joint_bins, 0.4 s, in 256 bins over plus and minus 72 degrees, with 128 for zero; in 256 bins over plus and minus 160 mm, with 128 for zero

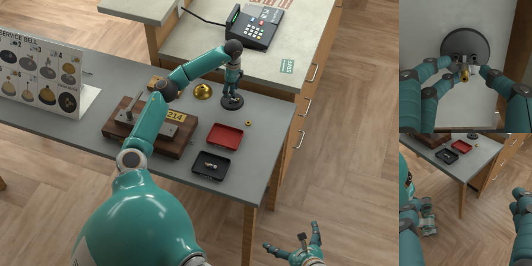R joints 6 92 81 105 -35 93 -124, 344 -323 271, 28 78 -56, 96 -26 11, 126, tips 0 -75 146, 12 74 147, -12 74 147. L joints 121 69 -64 54 -91 107 44, 643 387 66, 0 0 -100, 86 51 0, 28, tips 0 28 145, 12 -28 147, -12 -6 147. Torso joints 302. Base. Camera -147 -720 1520, 30 54 -79, 84 -54 -5

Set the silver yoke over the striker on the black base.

128 128 128 128 128 128 128 255 128 128 128 128 128 128 128 128 128 127 128 128 128 128 127 128 25 128 128 128 128 128 128 128 128 128 128 128 128 128
